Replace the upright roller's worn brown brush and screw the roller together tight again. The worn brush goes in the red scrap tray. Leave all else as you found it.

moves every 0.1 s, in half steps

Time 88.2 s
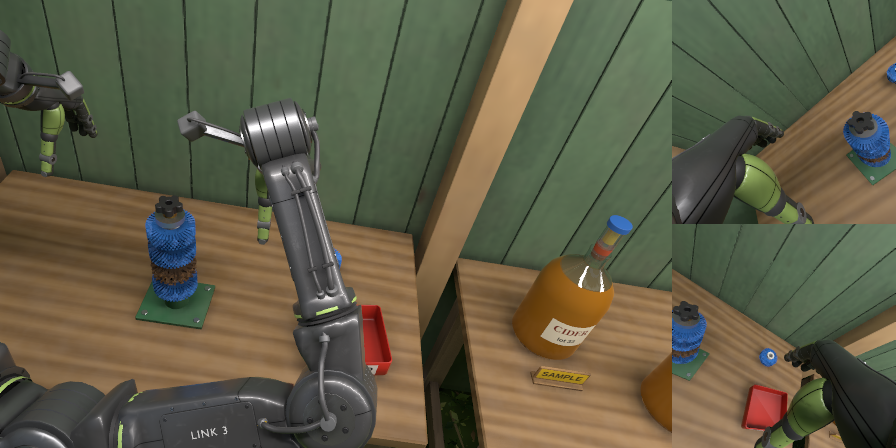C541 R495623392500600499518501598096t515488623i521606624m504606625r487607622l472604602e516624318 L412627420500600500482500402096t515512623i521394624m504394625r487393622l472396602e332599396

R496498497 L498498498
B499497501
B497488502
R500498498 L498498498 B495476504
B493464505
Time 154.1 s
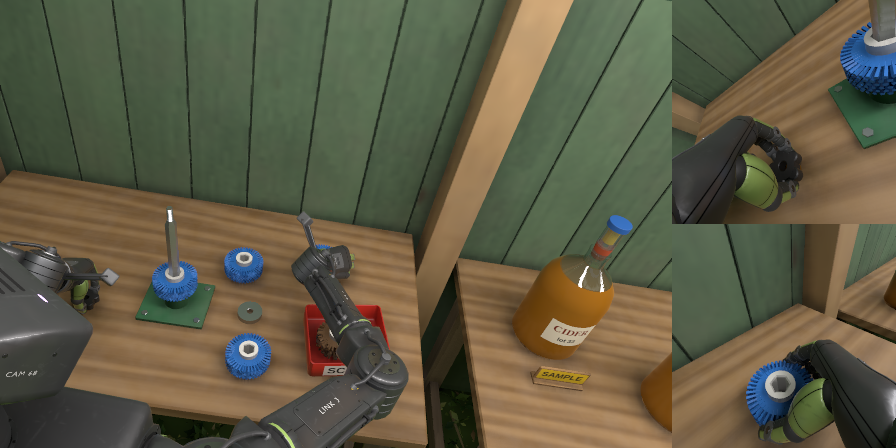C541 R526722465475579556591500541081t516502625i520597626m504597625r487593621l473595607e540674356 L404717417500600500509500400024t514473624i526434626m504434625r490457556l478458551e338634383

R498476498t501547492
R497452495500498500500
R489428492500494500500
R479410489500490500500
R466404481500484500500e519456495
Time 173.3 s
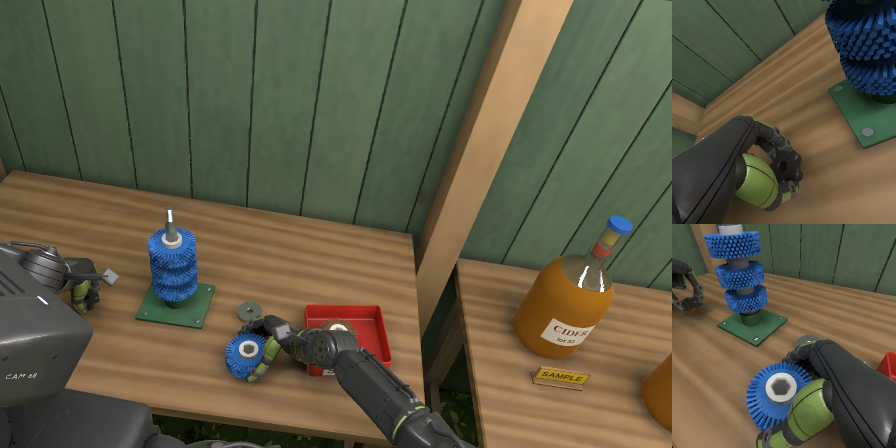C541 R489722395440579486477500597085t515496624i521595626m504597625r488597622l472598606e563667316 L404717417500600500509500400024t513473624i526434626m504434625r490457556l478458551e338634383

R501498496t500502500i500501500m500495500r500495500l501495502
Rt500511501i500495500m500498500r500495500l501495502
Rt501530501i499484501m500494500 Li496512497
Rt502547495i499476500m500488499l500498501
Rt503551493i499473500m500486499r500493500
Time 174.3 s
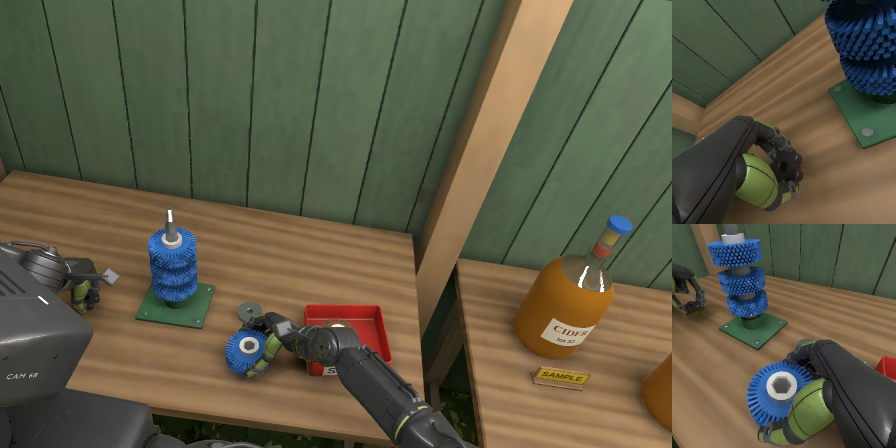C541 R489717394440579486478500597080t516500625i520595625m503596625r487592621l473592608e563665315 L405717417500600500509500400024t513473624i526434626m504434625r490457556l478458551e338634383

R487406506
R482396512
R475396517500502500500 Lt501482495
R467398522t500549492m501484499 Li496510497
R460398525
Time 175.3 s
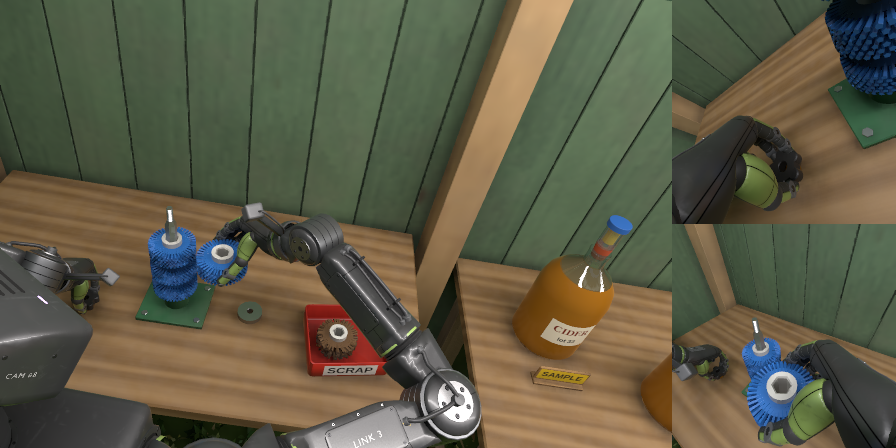C541 R473665407440579488480500598080t515500625i520595625m504596625r487592621l473592608e557654338 L404717417500600500509500400025t514473624i526434626m504434625r490457556l478458551e338634383

R444414539
R433432547500502500500
R426448554e440460572
R424470556502502500500t499549492i500470499e439470564
R428484553502502500500
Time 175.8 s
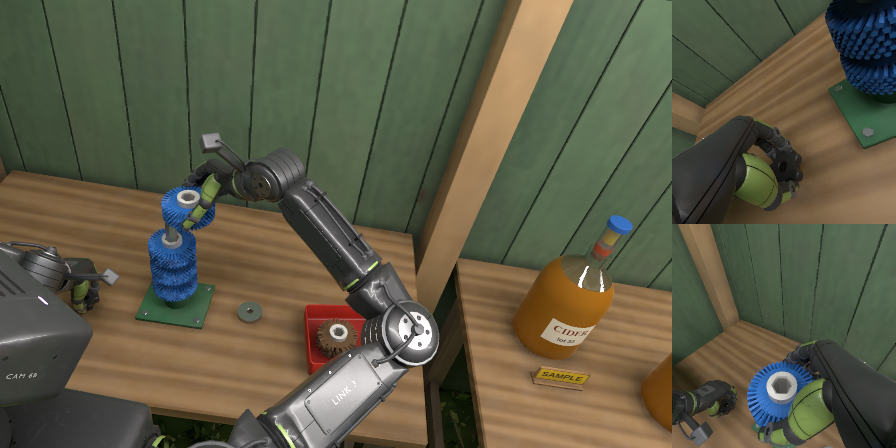C541 R456649421440579488481500598080t515500625i521595625m504596625r487592621l473592608e542645358 L404718417500600500509500400025t514473624i526434626m504434625r490457556l478458551e338634383

R444494541
R462500529
R482500514502502502500
hold
hold
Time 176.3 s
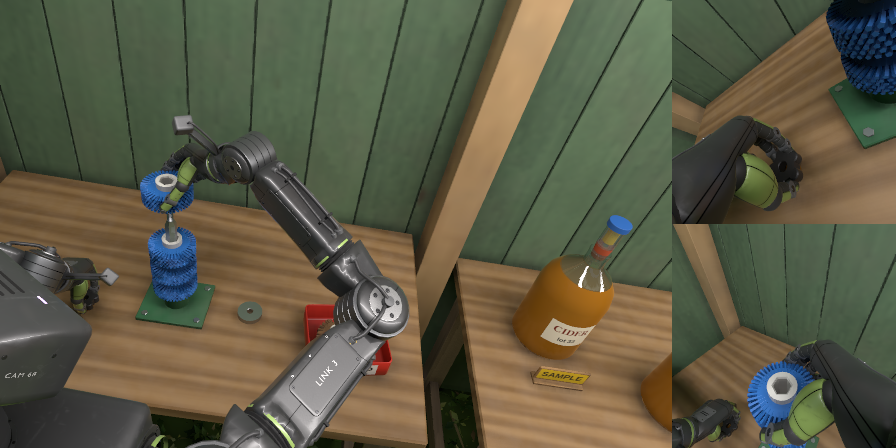C541 R446649429439579489482500598080t514500625i521595625m504596625r487592621l473592608e534644365 L404717417500600500509500400025t514473624i526434626m504434625r490457556l478458551e338634383

hold
R500498498
hold
R502500498t502549492
hold
R501498496
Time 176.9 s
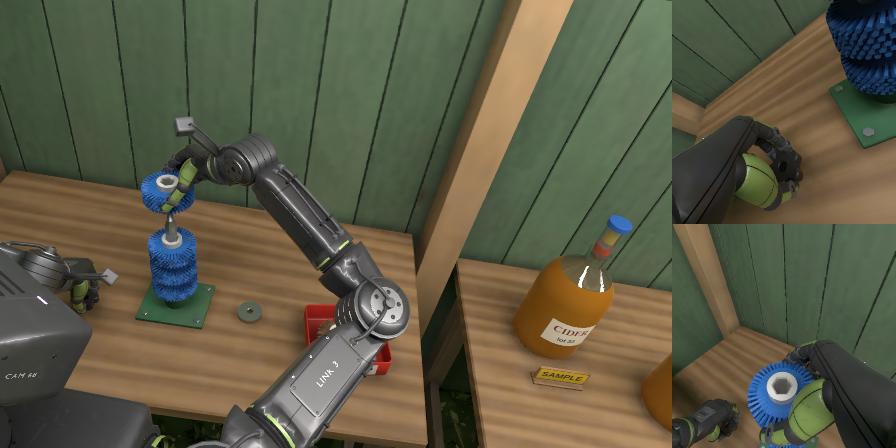C541 R447649429439579489483500598080t514500625i521595625m504596625r487592621l473592608e534644365 L404717417500600500509500400025t514473624i526434626m504434625r490457556l478458551e338634383

hold
hold
R500510498500502500500
R500524500
R500532500
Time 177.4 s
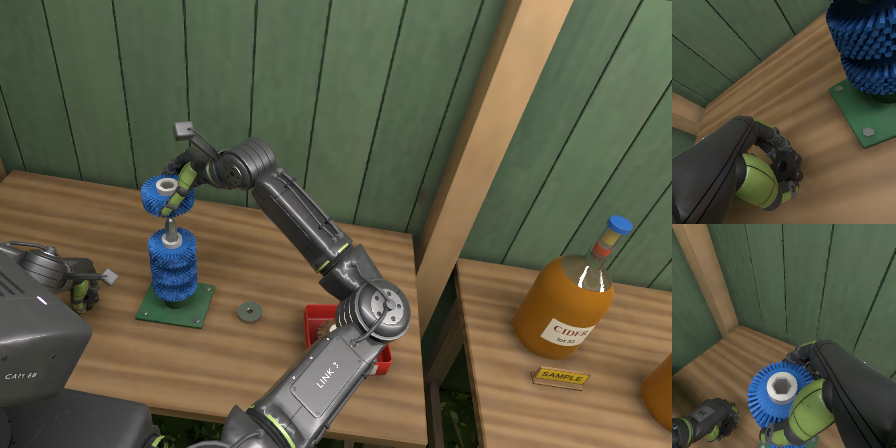C541 R447652429439579490483500599080t514500625i521595625m504596625r487592621l473592608e534645365 L404717417500600500509500400025t514473624i526434626m504434625r490457556l478458551e338634383

R500532498t503549492
R499536496
R500538498
R500542498
R500542498
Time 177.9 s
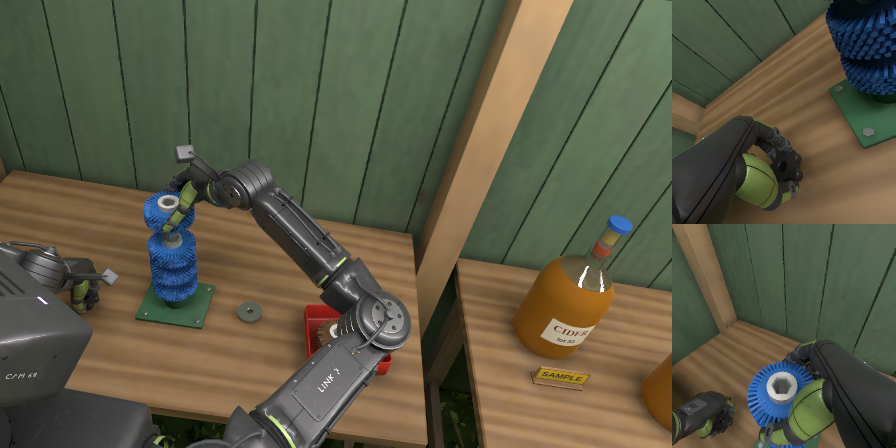C541 R446663429439579490483500599080t515500625i521595625m504596625r487592621l473592608e536651364 L404717417500600500509500400025t514473624i526434626m504434625r490457556l478458551e338634383

R500540498e505512497
R500534498e505508497
R500528498e503512496
R500522498e500512500
R500508498e498506502
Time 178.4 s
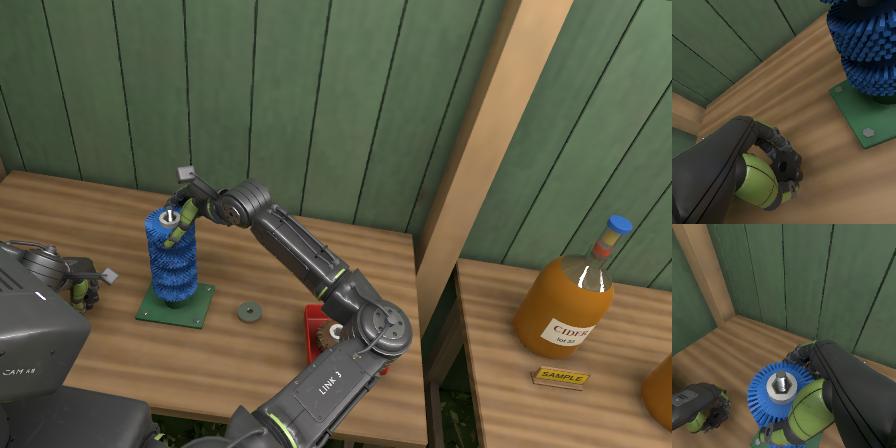C541 R446672429439579490483499599080t515500625i521595625m504596625r487592621l473592608e537654363 L404717417500600500509500400025t514473624i526434626m504434625r490457556l478458551e338634383

hold
Lt500480494i496511496m502515493
Rt501547493i499471499m500484499 Lt500482495i496511497m502514494
Rt500536497i499478501m500488500r500494501 Lt500481495
Rt500512501i500493501m500496500r500498500 Lt500480494i496511497m502515494
Rt500499500i500501500m500501500r500501500l500501500
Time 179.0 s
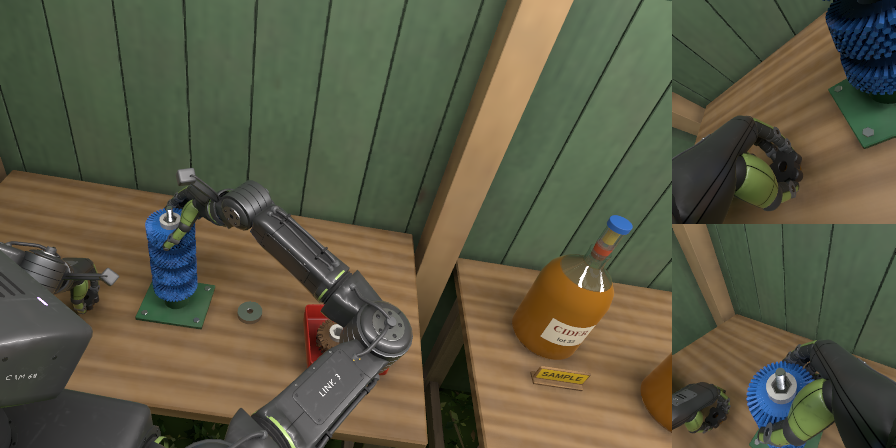C541 R447672429439579490483500599082t516499624i521596625m504596625r487592621l473592608e537655363 L404717417500600500509500400024t513473624i526434626m504434625r490457556l478458551e338634383

Rt500497500i500503500m500503500r500503500l500503499
Rt500496500i500505500m500505500r500505500l500505498
Rt500490498i500510498m500510500r500511500l500510495
R502494498i500507499m500508500r500509500
R512480500t499494499m500504500r500507500l499507496
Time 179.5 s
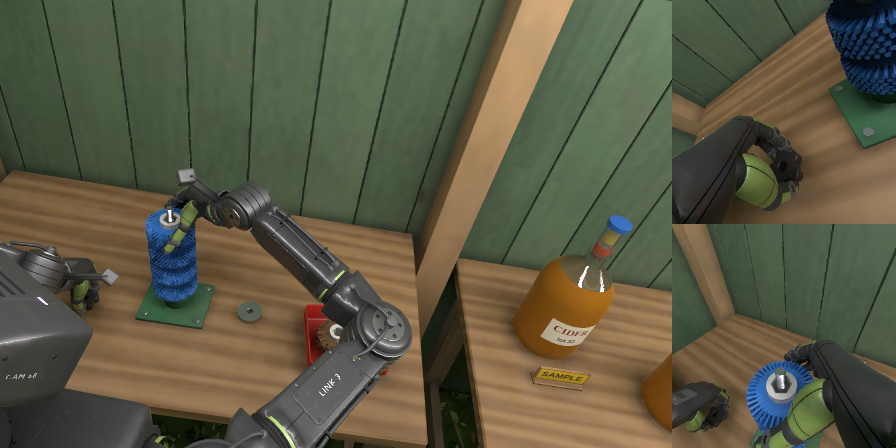C541 R447672429439579490483500599096t516488623i521607624m504607625r487604622l473598605e537655363 L404717417500600500509500400024t513473624i526434626m504434625r490457556l478458551e338634383

R528462502r500504500l499506497 Lt500481495m502514494
R550448505501502496500l499506497
R566446505501500492500t500501500
R573482500505500480500
R575528494506500469500
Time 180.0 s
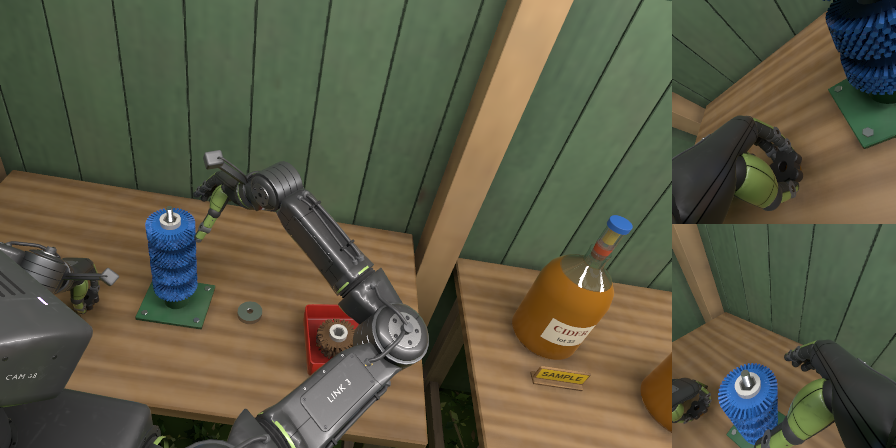C541 R463665430448585492484499599096t515488623i521606624m504606625r487607622l472605602e542650359 L404717417500600500509500400024t513473624i526434626m504434625r490457556l478458551e338634383

R564566489505500464500
R550584487507500465500e521508479
R544592486507498463500e519508480
R544590486507498463500 Lt500482495i496510497
R544592486507500465500
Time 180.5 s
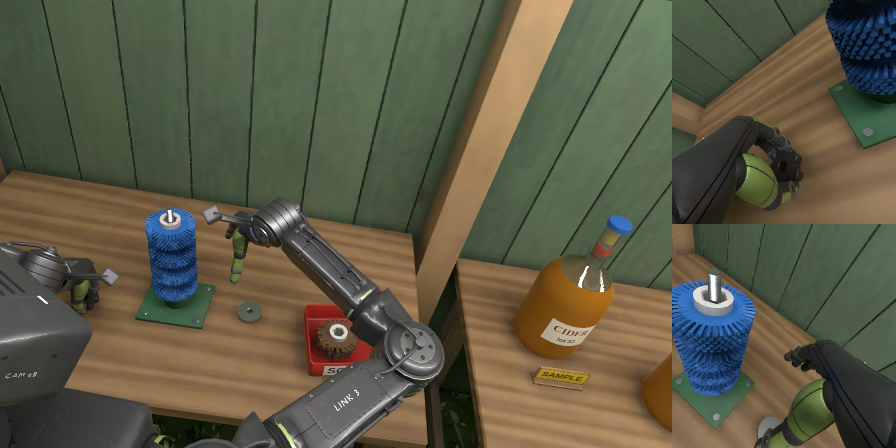C541 R478688427479598497483500599096t515488623i521606624m504606625r487607622l472605602e547652353 L404718417500600500509500400025t513473624i526434626m504434625r490457556l478458551e338634383

R542592486507500467500
R536588489504500470500
R527582492503500476500
R515566494502500486500
R505548495501500494500
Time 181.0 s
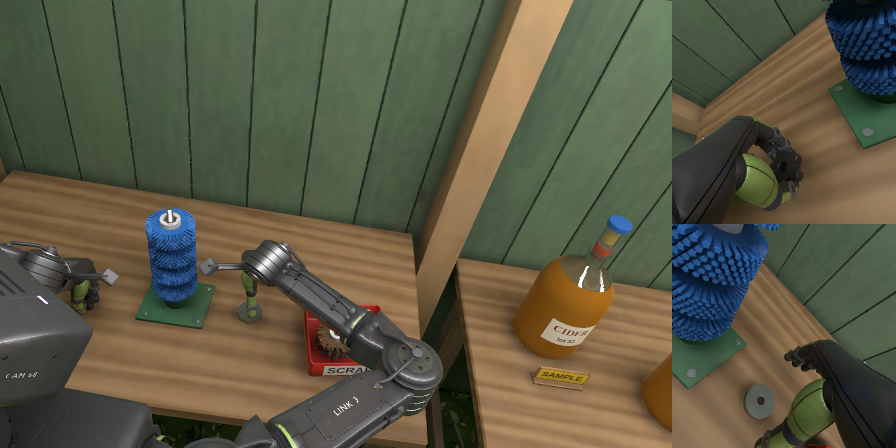C541 R486710424500600499483500599096t515488623i521606624m504606625r487607622l472605602e549660350 L404717417500600500509500400025t513473624i526434626m504434625r490457556l478458551e338634383

R500522498
R498506498
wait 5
R500496500
Re500490502
hold
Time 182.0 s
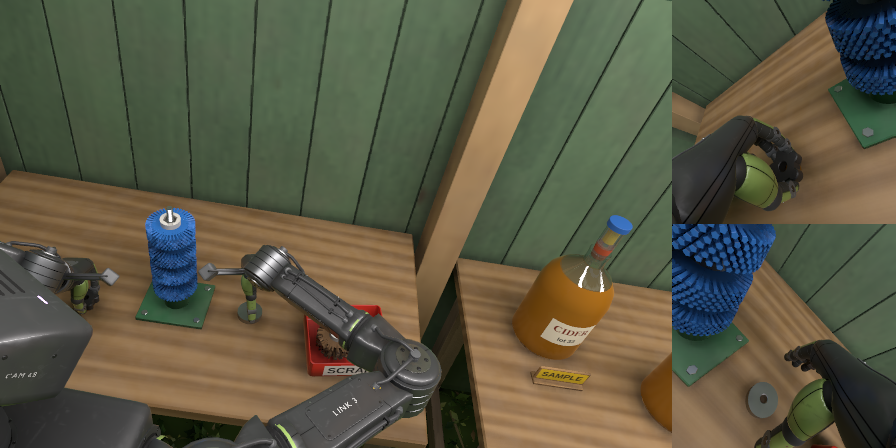C541 R486712424500600499483501598096t515488623i521606624m504606625r487607622l472605602e549660350 L404717417500600500509500400025t513473624i526434626m504434625r490457556l478458551e338634383

hold
hold
hold
R498516498t500506502i500495502m500495500r500495500l500497502
R498536500
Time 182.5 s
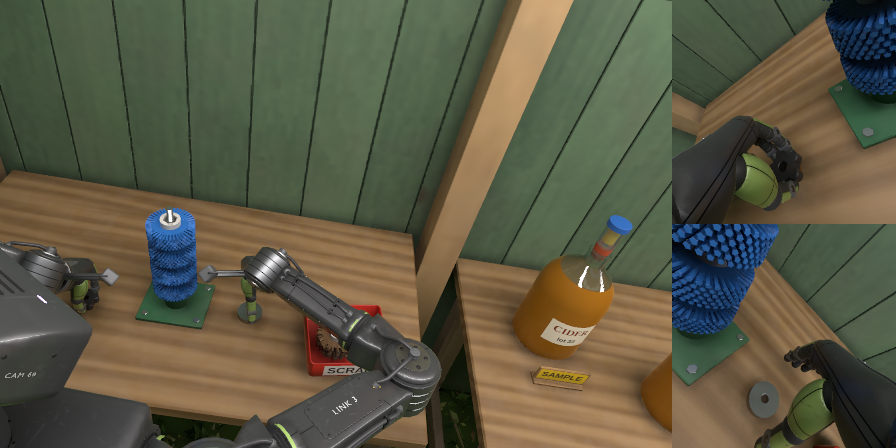C541 R486715424500600499483501598096t515491624i521604625m504604625r487604622l472603603e549660350 L404717417500600500509500400025t513473624i526434626m504434625r490457556l478458551e338634383

R498552500m500495500r500495500l500497502
R500554500t500505501m500501500r500497500l500497501
R500546498t500513502i499495501m500498500l500498501
R500532498t500503501i500499500m500499500
R500516498t500510501i500495501m500495500
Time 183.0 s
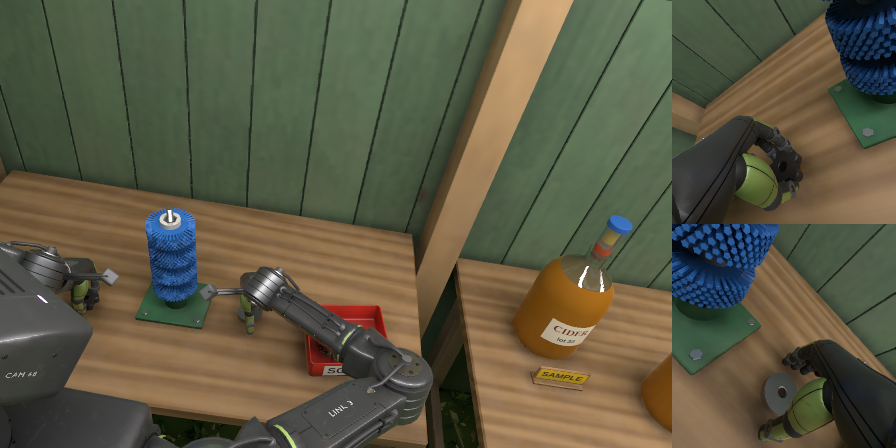C541 R486726425500600500483500598084t515500626i521599626m504600625r487600622l472600605e547667350 L404717417500600500509500400025t513473624i526434626m504434625r490457556l478458551e338634383

Rt500497499i500501500m500499500
Rt500506500i500497501m500498500
Rt500512501i500494501m500496501
Rt500516501i500492501r500495500l500496502
Rt501530498i499485501m500491500
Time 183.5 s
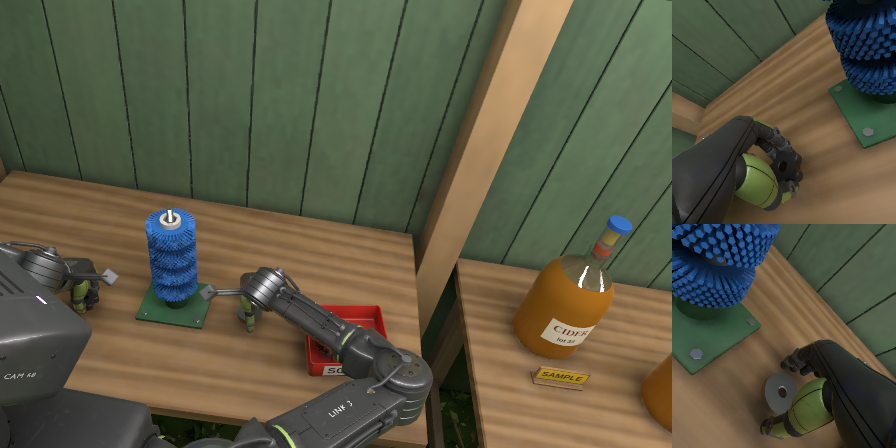C541 R486726425500600499483501598070t515509627i521591628m504596626r487597622l472598606e547667350 L404717417500600500509500400025t513473624i526434626m504434625r490457556l478458551e338634383

Rt503541492i499480499m500489499
R500504500t503537491i500482499m500489499r500497500l500497501
Rt504536484i500470492m500479497r500488500l501490503
Ri500467492m500480497r500482500l500483502
Ri499467492m500480497r500485500
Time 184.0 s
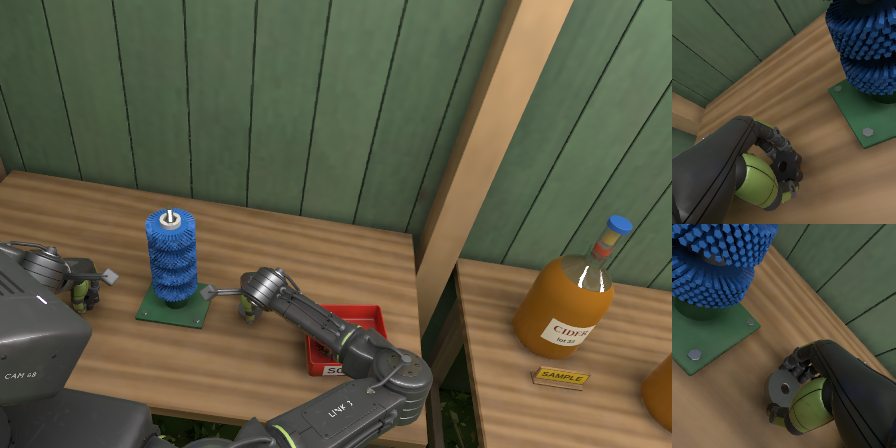C541 R486726425500600500483500598044t516524624i522582626m504585625r487581622l472582609e547667350 L404718417500600500509500400025t513473624i526434626m504434625r490457556l478458551e338634383

Rt503536484i499470493m501483497r500491500l500492500
Ri499472493
hold
R501502496500500500500t503538484r501494499
hold
Rt503537484i498474494m500485497
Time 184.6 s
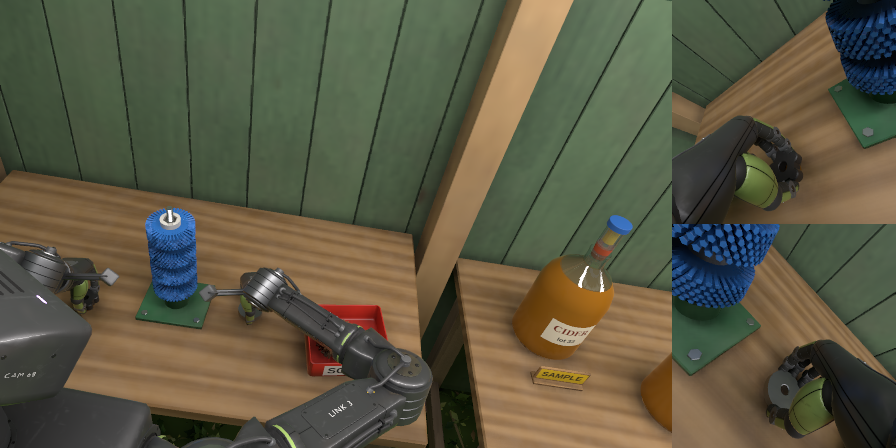C541 R486726425500600500483500598044t516523624i522581626m504583625r488575622l472578609e547667350 L404717417500600500509500400025t513473624i526434626m504434625r490457556l478458551e338634383

Rt502536485m500486497r500497499
R499498496
R499480496
R499458496
R496428499
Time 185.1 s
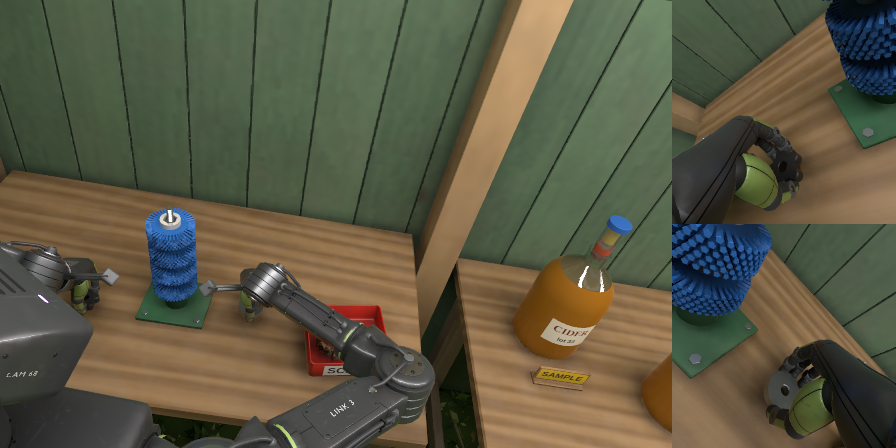C541 R486721425500600500483500599044t516523624i521581626m503583625r487575621l472578609e548665350 L404717417500600500509500400025t513473624i526434626m504434625r490457556l478458551e338634383

R492408499t502536486i499475495m501487498r501497500e501458508
R488398498e496450514
R486396500 Lt501482495
R480394499
R476394499t501535486i499476495r500498499
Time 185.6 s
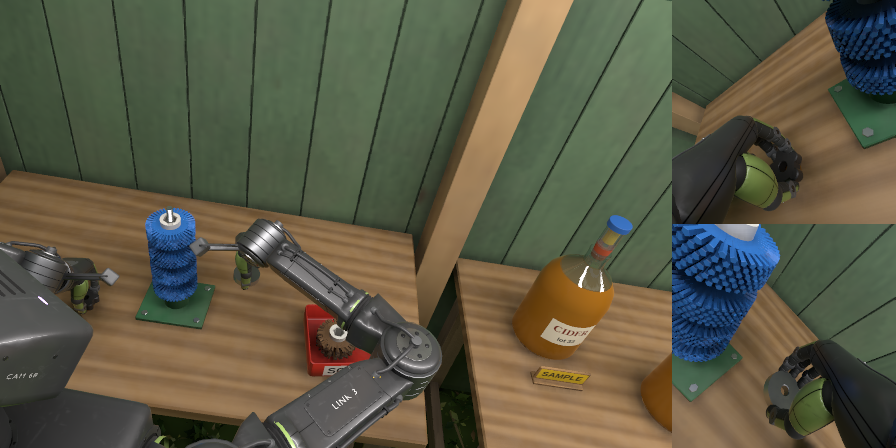C541 R482694425500600500483500599044t516523624i521581626m504583625r488575622l472578609e547654353 L404717417500600500509500400025t513473624i526434626m504434625r490457556l478458551e338634383

R474396500
R474398500e477452523
R472398500t502535487r501495499e473444523
R470400500
R460404501
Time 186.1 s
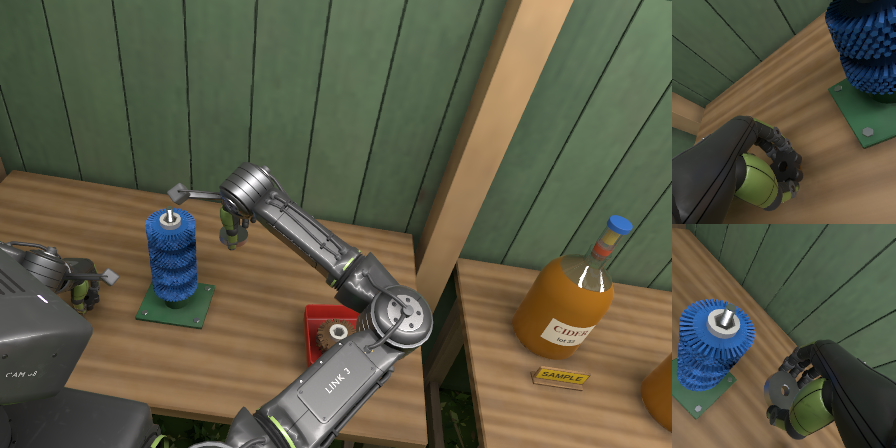C541 R475668426500600500483500599044t515523624i522581626m504583625r487575621l472578609e541641359 L404718417500600500509500400025t514474624i526434626m504434625r490457556l478458551e338634383

R447410501
R431426505
R417446505
R412470506
R419486505e435478530
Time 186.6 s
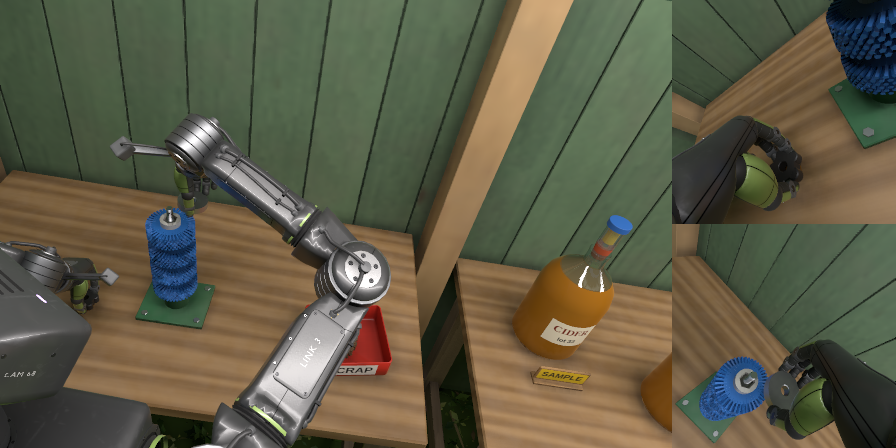C541 R454654428500600500483500599044t515523624i522581626m504583625r487575621l472578609e524630368 L404717417500600500509500400025t514474624i526434626m504434625r490457556l478458551e338634383

R435494503t503534487i498477495m501487497r501496499e447482521
R456498500
R480498499
hold
R502496498
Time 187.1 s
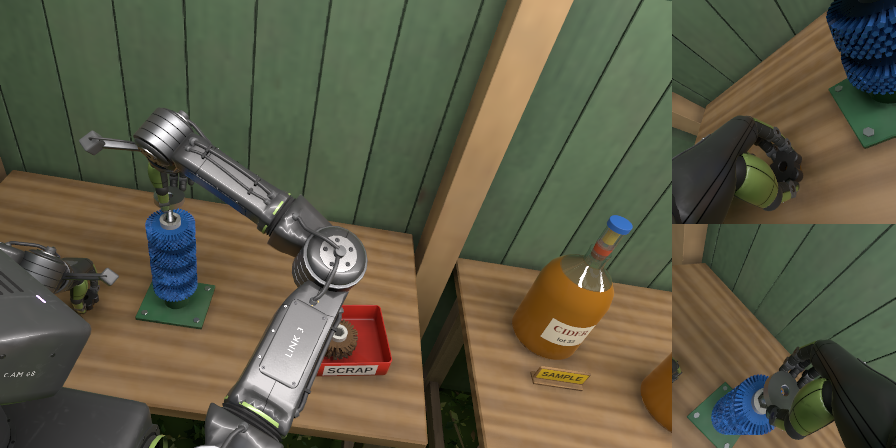C541 R446654429500600500483500599044t516522624i521581625m504583625r488574621l472578609e516628372 L404717417500600500509500400025t514474624i526434626m504434625r490457556l478458551e338634383

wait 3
R503498496
hold
hold
Rt501535487
hold
hold
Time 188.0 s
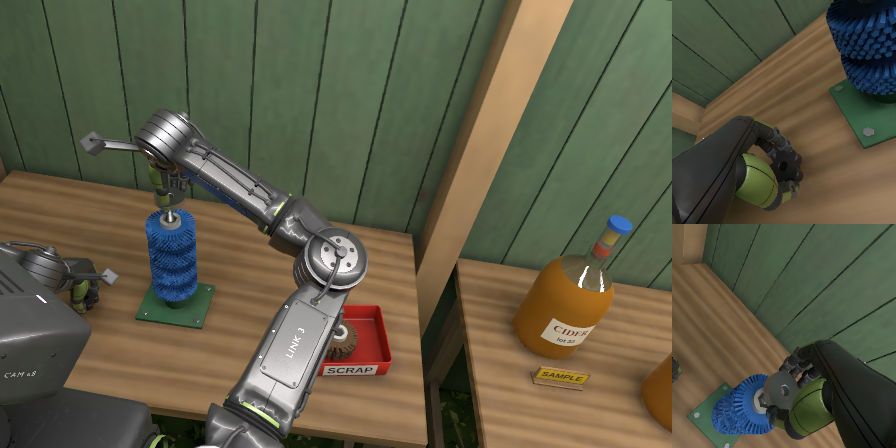C541 R446654429500600500483500599044t516522624i521581625m504583625r488574621l472578609e516628372 L404717417500600500509500400025t514474624i526434626m504434625r490457556l478458551e338634383

R501506494503500494500
R499516490503500490500
R499518492503500492500
R501518496
R501520496
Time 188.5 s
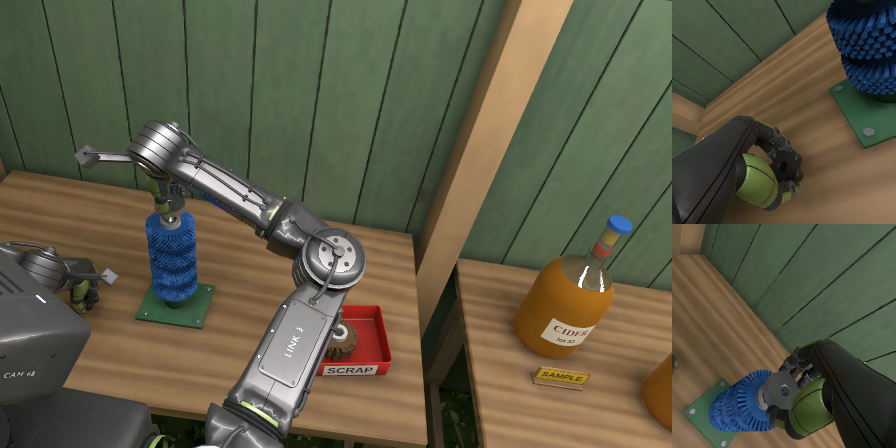C541 R446658428505600502483499599044t516522624i521581625m504583625r488574621l472578609e516629372 L404717417500600500509500400025t514474624i526434626m504434625r490457556l478458551e338634383

R501524496
R502526498
R502526498
R500516498
hold
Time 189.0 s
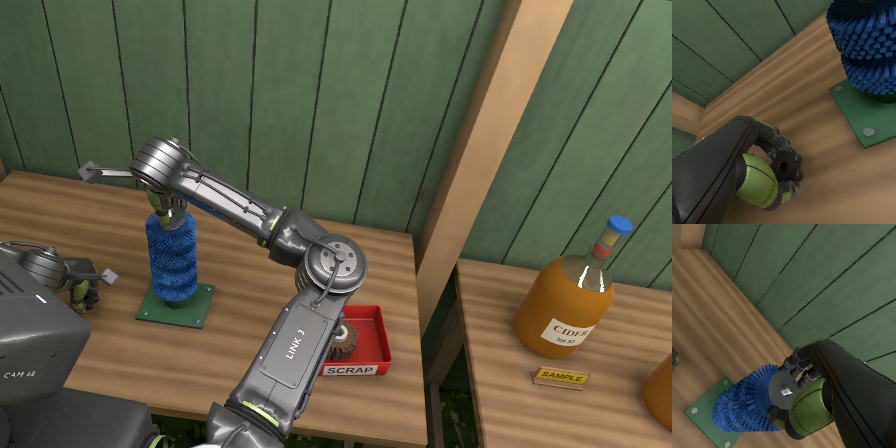C541 R446664428505600502483499599044t516522624i521581625m504583625r488574621l472578609e517632373 L404717417500600500509500400025t514474624i526434626m504434625r490457556l478458551e338634383

hold
hold
R502504498500498498500t500518496i499488499m501493499r500498500
Rt500501500i500499500m500499500r500499500
Rt500498500i500502500m500502500r500502500l500502500
Rt500497500i500504500m500504500r500505500l500505500
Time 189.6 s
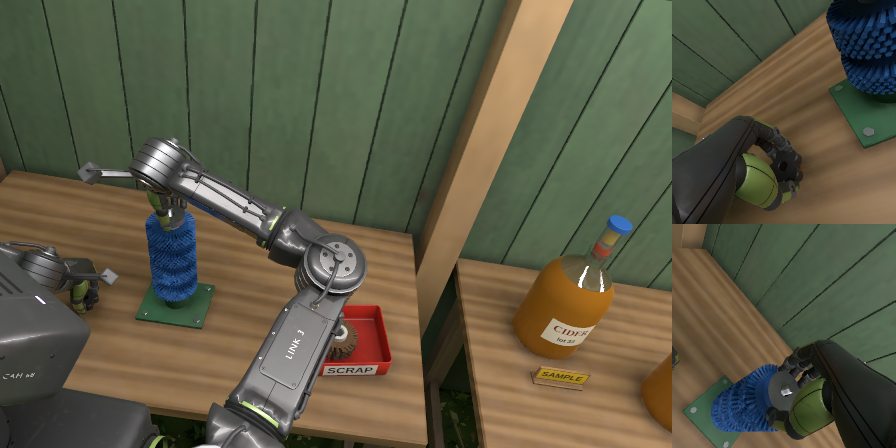C541 R446664428505600502482499598048t516520624i521582626m504583625r487575621l472578609e517632373 L404717417500600500509500400025t514474624i526434626m504434625r490457556l478458551e338634383

Rt500485500i500510500m500511500r500513500l500510500
R501494496500502502500t500470499i500522499m500522500r500519500l500519496 L502494498
R501476496t500470498i500518499r500526500l500521493 L504476499500498500500
R507456495500500500500t499482498m500511500l500514494 L508456499500494500500
R527440492i500503499l500507496 L514432502500492500500
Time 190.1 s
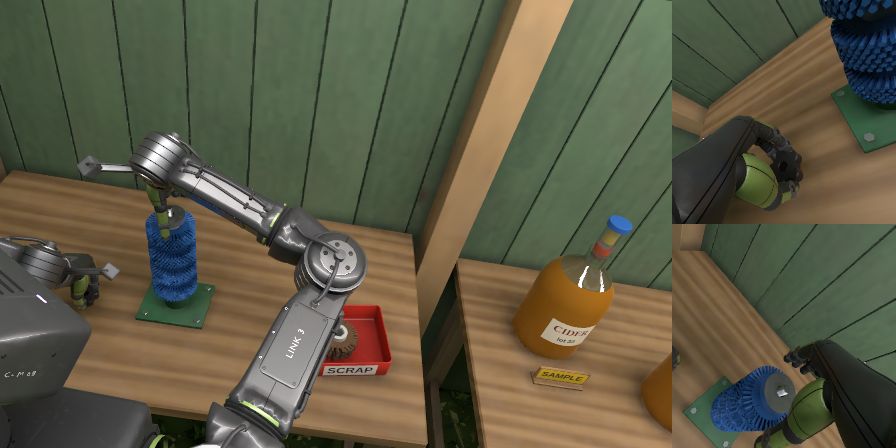C541 R446660428505600502483499599096t515488623i521604625m504606625r487604622l472602604e517631372 L405713417500600500511500401025t514474624i526434626m504434625r490457556l478458551e338632382

R552438489r500503500e534472476 L518416504500490500500e511454491
R581454485500500502500e557486465 L520404505500488500500e516446488
R599478481e574506460 L522398503500486500500t502478493i496512496m502515493e518446486
R607492482500500502500e579518454 L522396503500486500500t502476492i496513496m502516493e518450486
R605492482500500502500 L520396505500488500500t502473490i495515495m502517492e520450485
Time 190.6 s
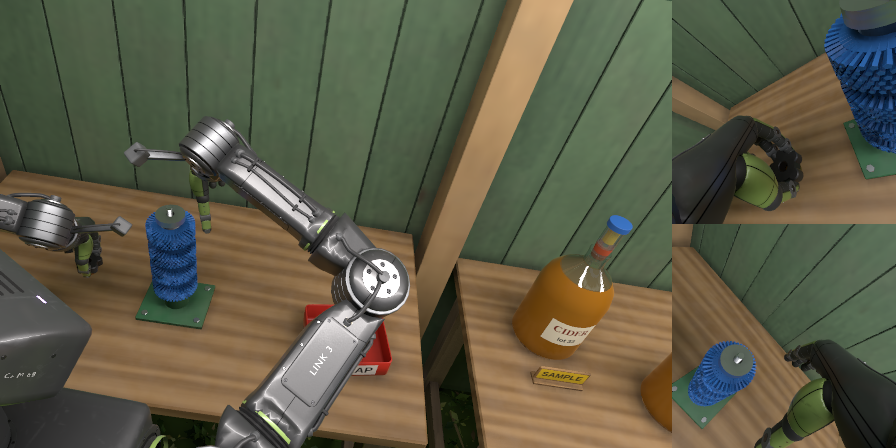C541 R468651424504600502483499599096t515487623i521606624m504606625r487607622l472605602e532629363 L410688418500600500522500402024t514473624i526434626m504434625r490457556l478458551e342619379

R605492482498500502500 L520398505500488500500m501518492
R604492480498500502500 L520398505500488500500
R603490482 L522398505500486500500
R603492482500500502500 L525400505500486500500t502473490e542456490
R603492482 L541410510500484500500e561456494
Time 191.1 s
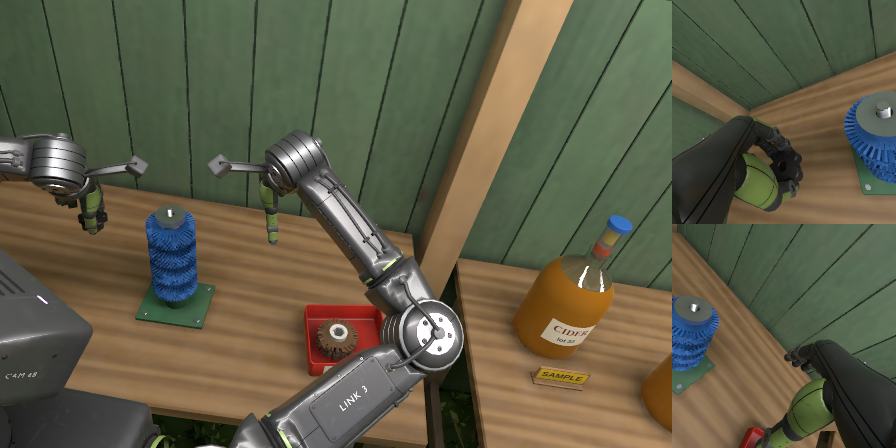C541 R496649419502600501483499598096t515487623i521606624m504606625r487607622l472605602e549635348 L416661420500600500534500406024t514473624i526434626m504434625r490457556l478458551e349606375

R601492482500500502500 L558422516500480500500t502473491e582462503
R595492483 L576446520500478500500e603476512
R587492486 L588468524500478500500e615488514
R566494489498500500500 L588488524500480500500
R544494490 L578498523502482500500t502475492i496514496
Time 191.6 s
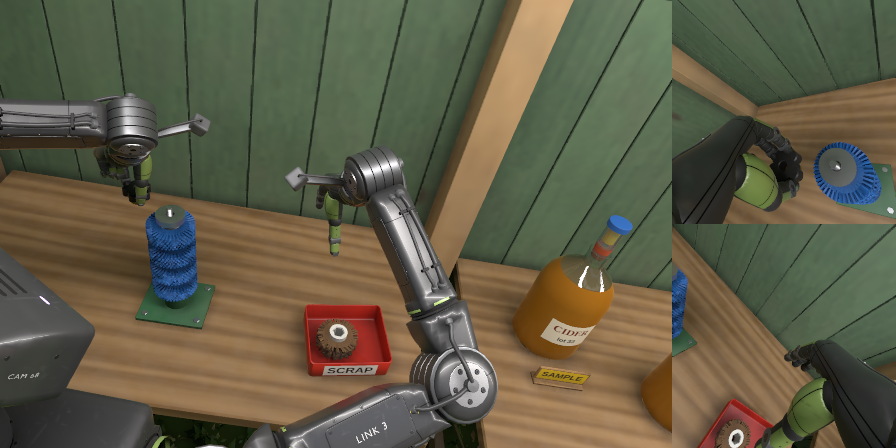C541 R521648415500600500483500598096t515487623i521606624m504606625r487607622l472605602e557639335 L437649425500600499551499414024t514473624i526434626m504434625r490457556l478458551e376601377

R519494495 L558502518502486500500
R503496496500500500500 L537502511502492500500t501476492m502517493
L518500504502496498500
Li495513496m502516493
Lt501477493
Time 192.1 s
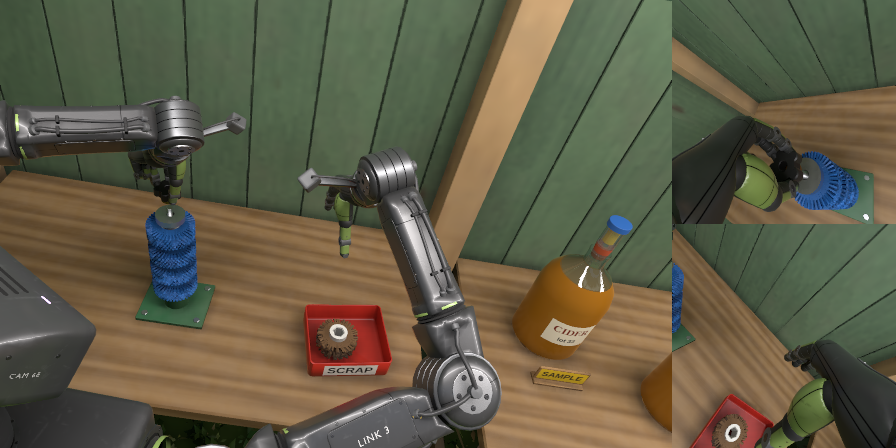C541 R523648414500600500482500598096t515487623i521606624m504606625r487607622l472605602e558639334 L447650428500600500557500418024t514473624i527434626m504434625r490457556l478458551e389604378

hold
hold
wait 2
R496496499 Lt502476492
hold
hold
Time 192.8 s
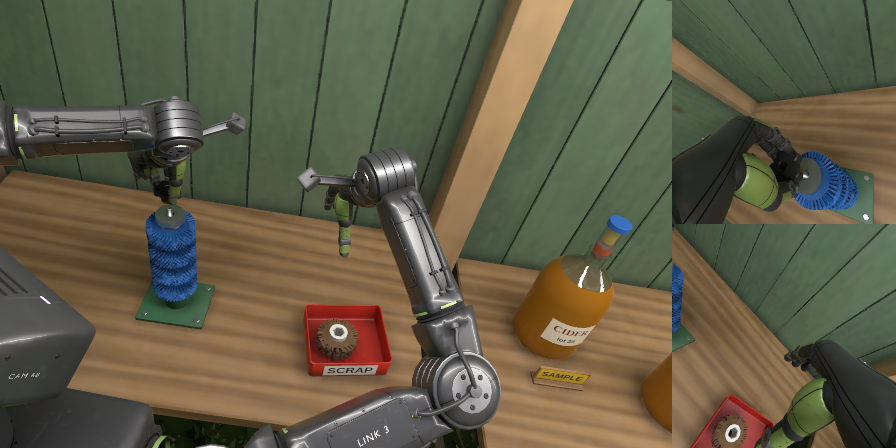C541 R523648414500600500483500598096t515487623i521606624m504606625r487607622l472605602e558639334 L447650428500600500557500418024t514473624i526434626m504434625r490457556l478458551e389604378

Lt502474491i495515495m501518492
R496498497
L496504497
L497516495
L499522496
L498520498
L498516498t501481495i495511497m502514494
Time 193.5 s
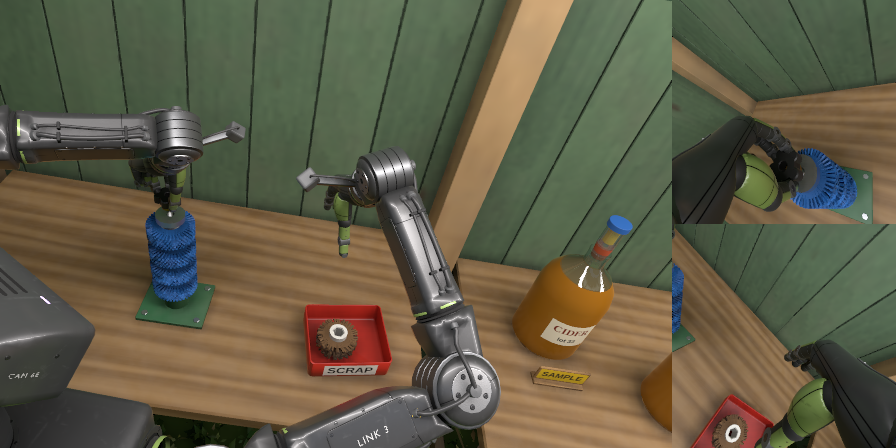C541 R523648414500600500483500598096t515487623i521606624m504606625r487607622l472605602e558639334 L447654428500600500557500418024t514473624i526435626m504434625r490457556l478458551e388605380

L498514498t501482495
L496510497500514500500e490498501
L496504497500538500500t501482495i496511497m502513495e466496501
L497500495500566500500
L496500497498588500500
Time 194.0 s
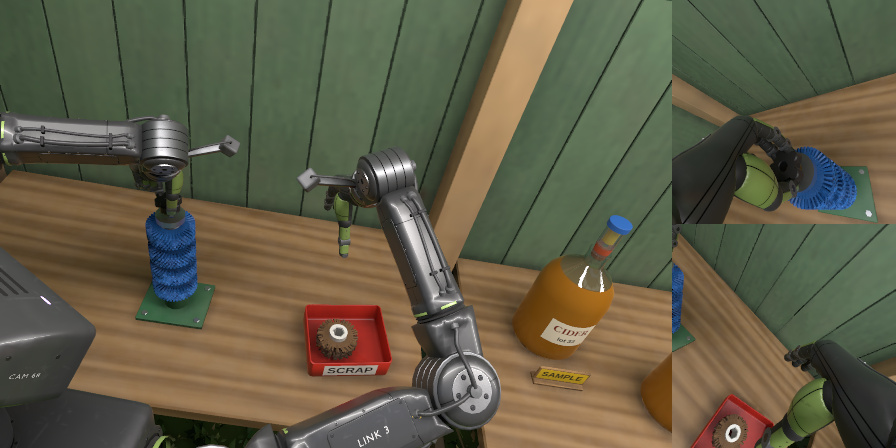C541 R523648414500600500483500598096t515487623i521606624m504606625r487607622l472605602e558639334 L447657428500600501533501406025t514473624i527434626m504434625r490457556l478458551e380605381

L494500497498600500500t500481494m502514494e408524512
L494500497500604500500t500478493i495513496m501515493
L494500497500604500500t501475492i495514496m501516493
L494500497498602500500t501473491i494516495m501517492e437556518
L494500499498600500500t501473490m502518492
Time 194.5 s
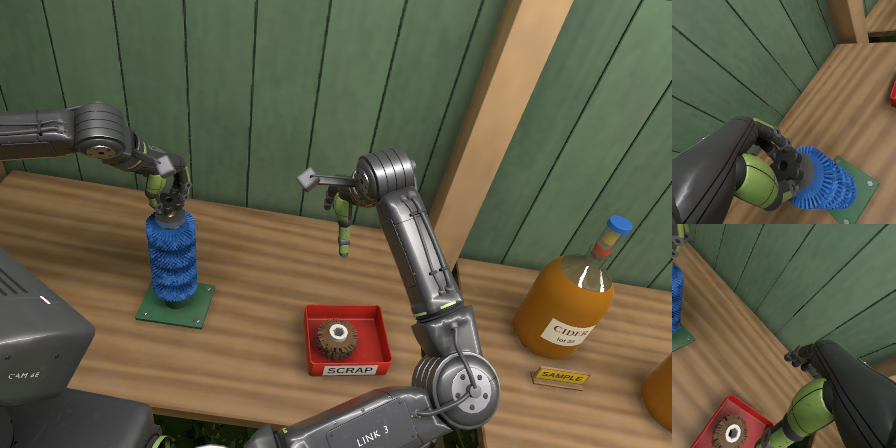C541 R523648414500600500483500598096t515487623i521606624m504606625r487607622l472605602e558639334 L446656428500600500443500418024t515473624i526434626m504434625r490457556l478458551e358616384

L496500499500598500500t501474491e480576528
L496502499500598500500i495516495
L496502501498600500500
L496502499500600500500t500476492i495515495m501517493
L498502500500602500500
